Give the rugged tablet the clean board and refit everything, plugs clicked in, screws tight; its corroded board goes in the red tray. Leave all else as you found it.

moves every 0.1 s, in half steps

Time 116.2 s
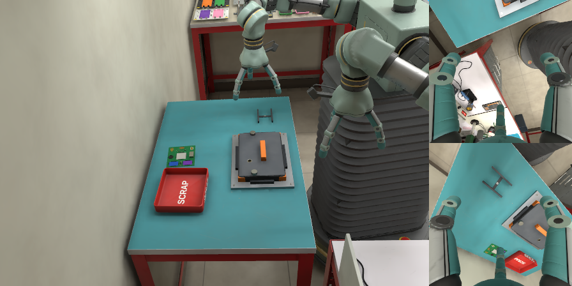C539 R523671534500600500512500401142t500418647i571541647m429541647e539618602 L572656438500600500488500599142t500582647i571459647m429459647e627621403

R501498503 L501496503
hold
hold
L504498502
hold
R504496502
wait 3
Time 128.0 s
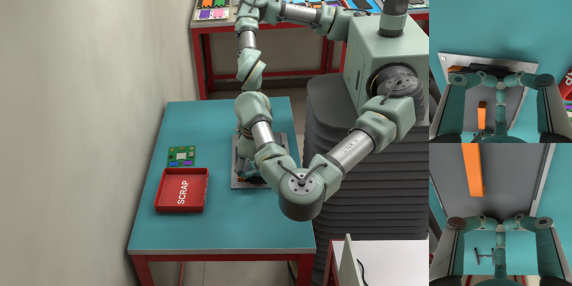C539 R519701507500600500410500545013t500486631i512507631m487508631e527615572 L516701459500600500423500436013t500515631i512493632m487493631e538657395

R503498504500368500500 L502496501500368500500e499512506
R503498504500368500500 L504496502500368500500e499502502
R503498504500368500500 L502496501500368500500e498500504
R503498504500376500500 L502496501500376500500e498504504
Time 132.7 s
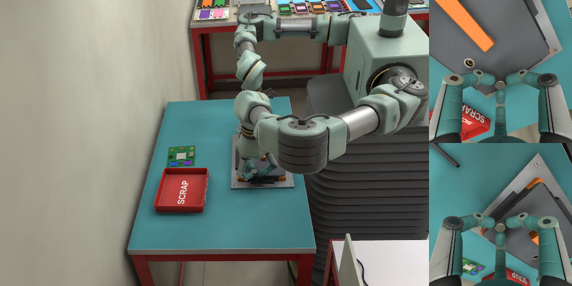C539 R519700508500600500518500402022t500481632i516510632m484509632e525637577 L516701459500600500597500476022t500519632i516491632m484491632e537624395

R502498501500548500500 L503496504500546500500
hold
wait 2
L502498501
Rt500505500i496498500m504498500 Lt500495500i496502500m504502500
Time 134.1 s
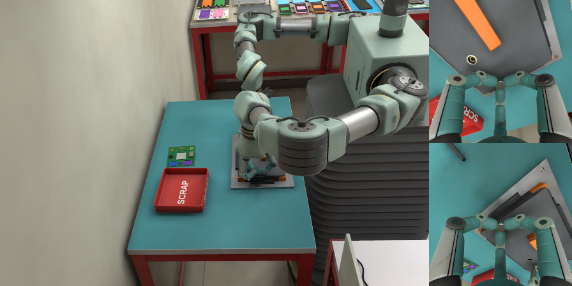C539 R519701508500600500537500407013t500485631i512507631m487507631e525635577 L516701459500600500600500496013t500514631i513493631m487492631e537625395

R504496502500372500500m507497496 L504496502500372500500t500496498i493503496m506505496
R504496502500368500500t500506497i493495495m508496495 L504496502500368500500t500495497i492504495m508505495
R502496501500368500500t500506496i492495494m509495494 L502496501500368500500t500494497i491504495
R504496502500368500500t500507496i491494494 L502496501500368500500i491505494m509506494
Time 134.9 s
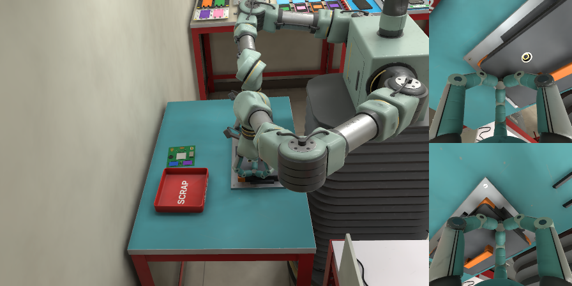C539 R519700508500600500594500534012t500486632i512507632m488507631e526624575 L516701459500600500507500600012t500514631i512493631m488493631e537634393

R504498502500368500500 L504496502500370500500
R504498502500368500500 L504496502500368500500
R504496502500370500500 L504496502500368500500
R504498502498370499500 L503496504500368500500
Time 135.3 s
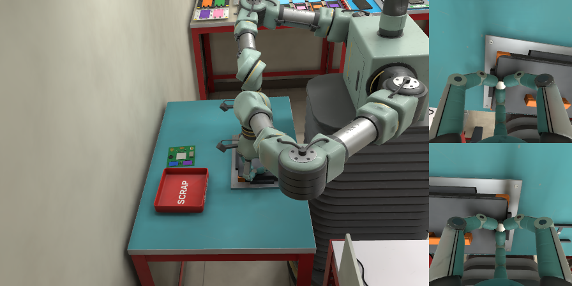C539 R519700508500600501543500590012t500486632i512507632m488507631e526620574 L516701459500600500435500576012t500514631i513493631m488493631e537639393

R504498502498368499500 L503496504500368500500
R504498502500368500500 L503496504500368500500
R504498502500368500500 L503496504500368500500
R504498502500368500500 L501496503498368499500
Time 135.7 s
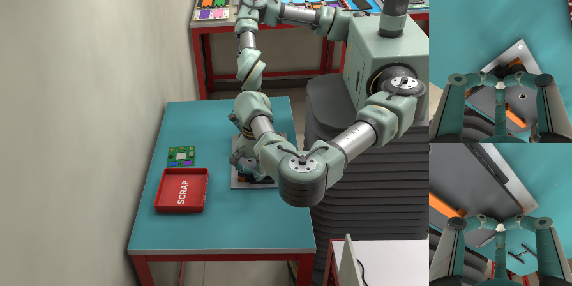C539 R519700508500600500468500595012t500486632i512507632m488507631e527617573 L516701459500600501400500508012t500514631i513494631m488493631e538644393

R504498502500368500500 L501496503498370499500
R504498502500368500500 L501496503500370500500
R504498502500368500500 L504496502500368500500
R504498502500368500500 L504496502500368500500
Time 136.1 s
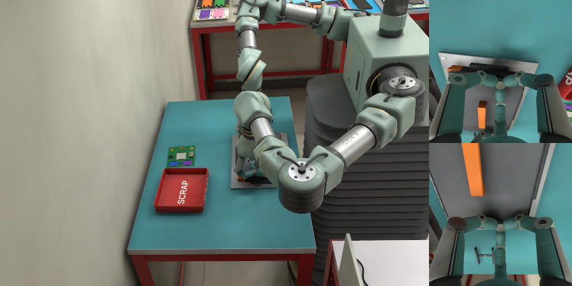C539 R519700508500600500411500545012t500486632i512507632m488507631e527614572 L516701459500600500423500437012t500514631i513494631m488493631e538649393

R504498502498368499500 L504496502500368500500
R504498502498368499500 L502496501500368500500
R504498502500368500500 L502496501500368500500
R504498502500392500500 L502496501500392500500
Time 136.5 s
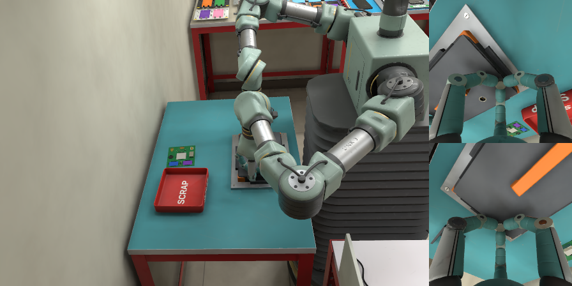C539 R519700508500600500405500469012t500486632i512508632m488507631e528612571 L516701459500600500490500401012t500514631i512493631m488493631e538655394

R504498502500432500500 L502496501500434500500
hold
L502496501500492500500t500496498i494502496m505505496
hold
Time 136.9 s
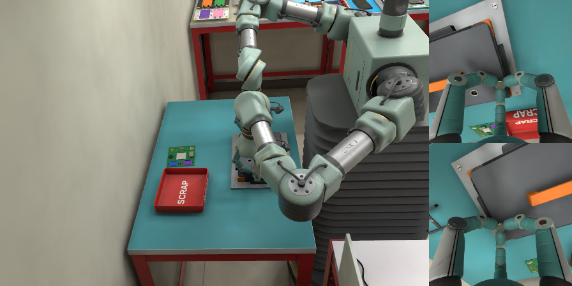C539 R519700508500600500418500442012t500486632i512508632m488507631e528611571 L516701460500600500519500402012t500514631i512493631m488493632e538657395

hold
Rt500505497i494495495m507496495 Lt500497498i495502497m504504497
R504498502500504500500t500502499i498498499m503498499 L502496501500502500500t500499499i498501499m502501499
R504498502500510500500t500499500i501500500m499500500 L503496504500508500500t500501500i501500500m500499500
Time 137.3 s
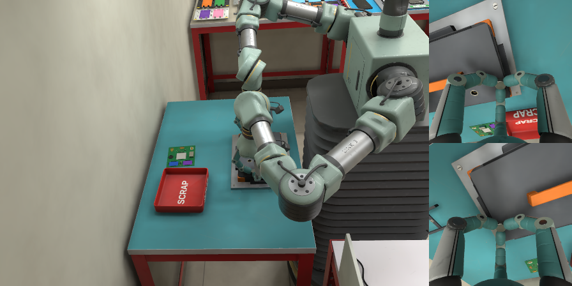C539 R519700508500600500418500442013t500486632i512508632m487508632e528611571 L516701459500600500519500402013t500515632i513493632m487493632e538657395

R502496501500520500500t500498500i502501500m498501500 L503496504500518500500t500502500i502499500m498499500
R502496501500538500500t500496500i503502500m497501500 L503496504500538500500t500503500i503499500m497499500
R501498503500560500500 L501496503499560502500
R501498503500588500500 L502496501499588502500m499499500
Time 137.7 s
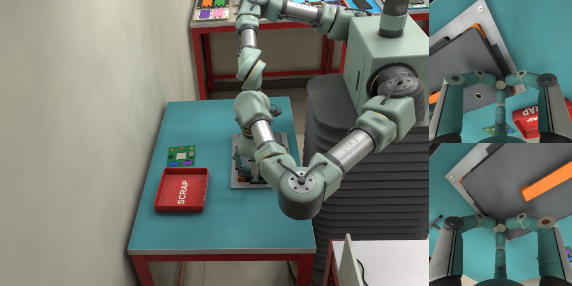C539 R519700508501600500406501465020t500482632i515510632m484509632e528612571 L516700460500600500494500400020t500518632i516492632m484491632e538656395

R501498503499612502500 L502496501499610502500t500501500i501499500
R502496501499624502500t500499500i501500500 L504496502500624500500m499499500
R504496502500630500500m499501500 L504498502498630499500
R504498502500632500500 L504498502500632500500t500501501
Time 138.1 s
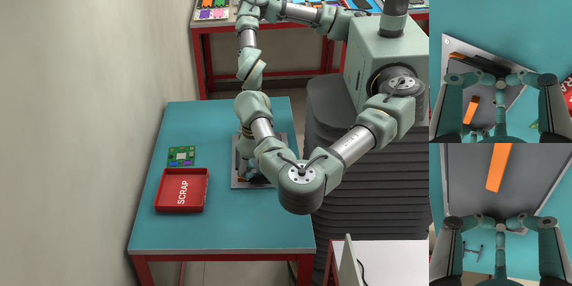C539 R519700508500600500404500526021t500481632i516510632m484509632e528614572 L516701460500600500436500423021t500518632i516491632m484491632e537650394

R502498501500632500500 L501498503500632500500
R502498501500632500500 L501496503500630500500i500499501
R502498501500632500500 L502496501499630502500
R502498501500632500500 L502496501499630502500
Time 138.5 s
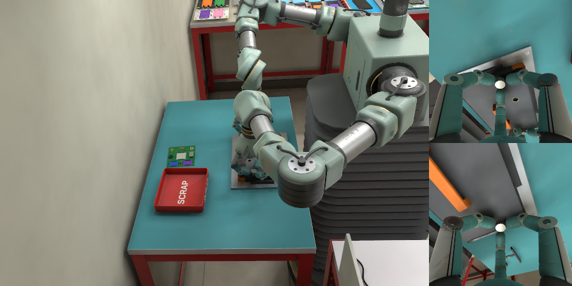C539 R519700507500600500459500591022t500481632i516510632m483510632e527616573 L516701460500600500400500499022t500519633i516490633m483490632e537644393

R504498502500632500500 L504498502500632500500
R501498503500632500500 L502498501500632500500
R501496503500632500500 L502498501500632500500
R502498501500630500500 L502496501500632500500
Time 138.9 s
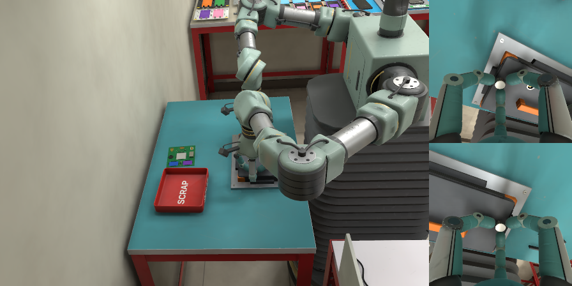C539 R519700508500600500535500594022t500481632i516510632m483510632e526620574 L516701460500600500428500570023t500519633i516490633m483490632e537639393

R504498502502630501500 L502496501500632500500
R504498502500632500500 L504496502500632500500
R504498502500632500500 L502496501500630500500
R502498501500632500500 L503498504500630500500
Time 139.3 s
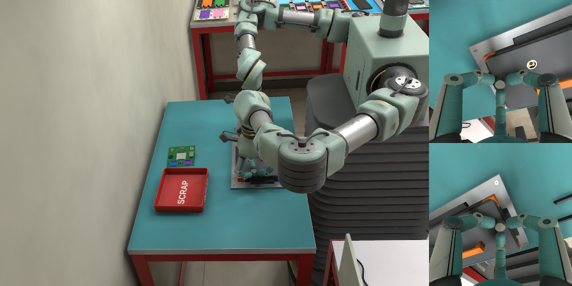C539 R519700508500600500586500551022t500481632i516510632m483510632e526623575 L516701460500600500488500599023t500519633i516490633m483490632e537634393

R502498501500632500500 L501498503502632501500
R502498501500632500500 L502498501500632500500
R501496503500632500500 L502496501500632500500
R504496502500632500500 L504496502499632502500
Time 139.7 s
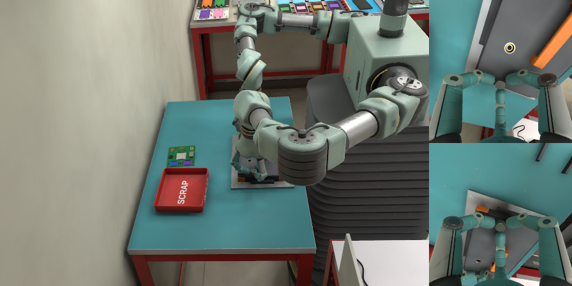C539 R519700508500600500594500467022t500481632i516510632m483510632e525628576 L516701460500600500568500573023t500519633i516490633m483490632e537630394

R503498504500632500500 L504496502500632500500
R504498502500632500500 L504498502500632500500
R502498501500630500500 L502498501500632500500
R502498501500630500500 L502498501500630500500
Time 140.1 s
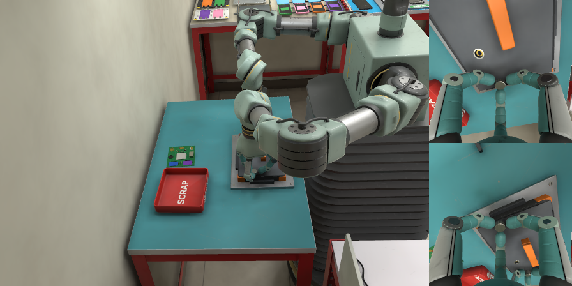C539 R519700508500600500553500415022t500481632i516510632m483510632e525633577 L516701460500600500599500514023t500519633i516490633m483490632e537625395

R502498501500624500500 L502496501500624500500
R502498501500590500500 L501496503500588500500
L501496503500548500500
hold
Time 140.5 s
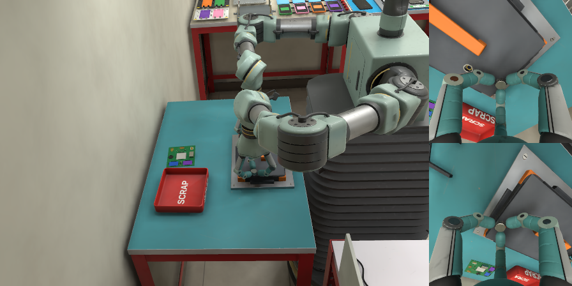C539 R519700508500600500498500400022t500481632i516510632m483510632e525638577 L516700460500600500590500457023t500519633i516490633m483490632e537623396

hold
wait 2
Rt500505500i496498500m504498500 L504498502t500495500i495503500m504502501
R503498504500498500500 L504498502500498500500
R503498504500492500500i496497500m504498500 L504498502500492500500t500495500m504502500
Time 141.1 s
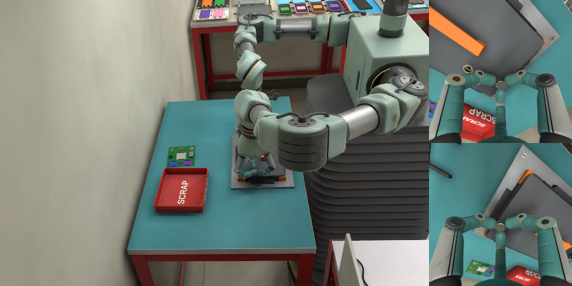C539 R519700507500600500497500400018t500483632i515509632m485509632e525638577 L516700460500600500590500457018t500517633i514491633m485491633e537623396

R504498502500482500500t500499500i500499500m500500499 L502498501500482500500t500500499i498501498m502501498
R502498501500462500500t500502498i497497497m504497497 L502498501500462500500t500497497i496503496m505503496
R502498501500440500500t500505496i493495494m508495494 L502498501500438500500t500496496i493504494m507505494
R502498501500412500500t500507496i491495493m510495493 L502496501500410500500m506505495
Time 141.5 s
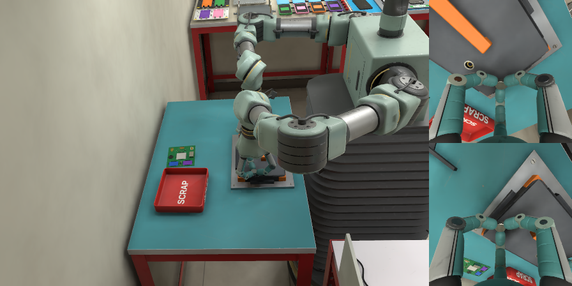C539 R519700508500600500516500401013t500485631i513507631m487507631e525636577 L516701460501600500597500475013t500515632i512493632m487492632e537624395

R504496502500390500500m509496494 L504496502499390502500t500495498i493503496m506505496
R504496502500376500500t500506497i491495494m509495494 L504494502500376500500e498516499
R504496502500370500500 L504494502500370500500t500495497i492504495m507505495
R504496502500368500500 L502496501500368500500t500494496i491505494m509506494
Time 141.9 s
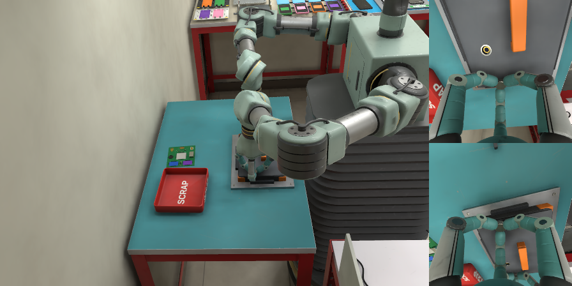C539 R519700508500600500575500434012t500486631i512507631m487507631e525631577 L516701460500600500591500542013t500514632i512493632m487492632e537627394

R504496502500368500500 L502496501500368500500i490505493m510507493
R504496502498368499500 L504496502500368500500t500494496
R504496502498368499500 L504496502500368500500
R504496502500368500500 L503496504500368500500
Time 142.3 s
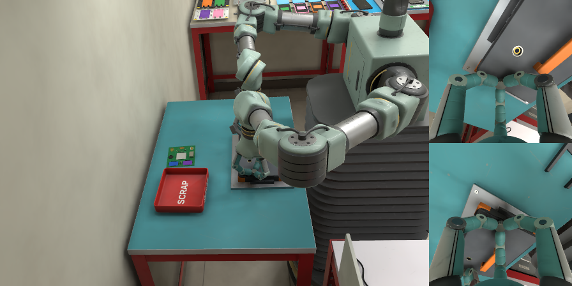C539 R519700508501600500600499506012t500486631i512507631m487507631e525626576 L516701459500600500535499594012t500514632i512493632m487492632e537631393

R504496502499368502500 L503496504500368500500
R504496502499368502500 L503496504500370500500
R504496502500368500500 L504496502500370500500
R504496502500368500500 L504496502498368499500
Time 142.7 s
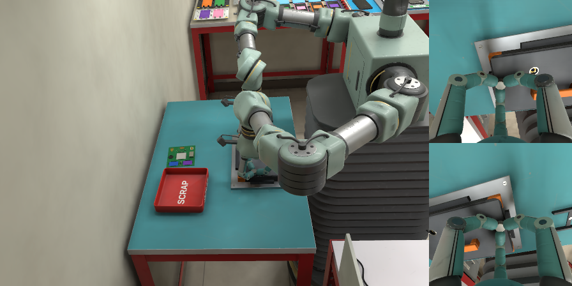C539 R519700508500600500567500574012t500486631i512507631m487507631e526621575 L515701459500600501460500592012t500514632i512493632m487492632e537636393

R504496502500368500500 L504496502498368499500
R504496502500370500500 L503496504500368500500
R504498502500370500500 L503496504500368500500
R504498502500368500500 L503496504500368500500
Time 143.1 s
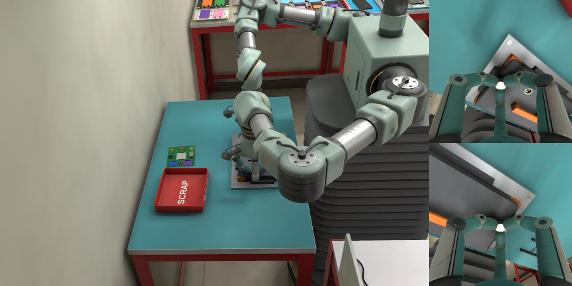C539 R519700508500600500506500600012t500486631i512507631m487507631e527618573 L515701459500600500411500546012t500514632i512493632m488492632e537641393

R504498502500368500500 L503496504500368500500
R504498502500368500500 L503496504500368500500
R504498502500368500500 L503496504500370500500
R504498502500368500500 L503496504500370500500
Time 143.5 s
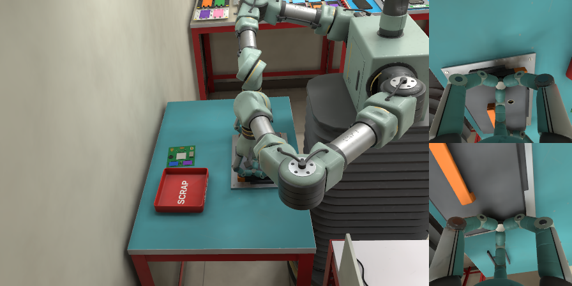C539 R519700508500600500427500569012t500486631i512507631m487507631e527615572 L516701460500600500408500461012t500514632i512494632m488492632e537646393

R504498502500368500500 L503496504500368500500
R504498502500368500500 L501496503500368500500t500493496i490504494m508507494
R504498502500368500500 L501496503500368500500
R504498502500368500500 L501496503500368500500
